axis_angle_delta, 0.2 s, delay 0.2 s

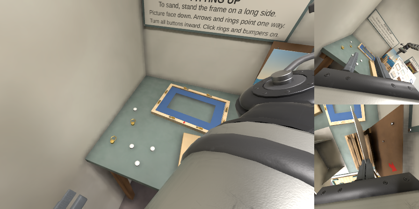R 12 -749 304, 3 4 -100, 38 -92 -2, 0. L 283 18 151, 36 -93 0, -78 -30 55, 49. Base. Head -47 46. Camera 94 -59 538, 47 -51 -72, -73 -68 0

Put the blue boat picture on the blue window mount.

right position: 9.6 4.1 0.3; rotation: -0.74 -0.68 0.00 0.5; gripper: 0.0
left position: 0.0 0.0 0.0
base: 0.0 0.0 0.0
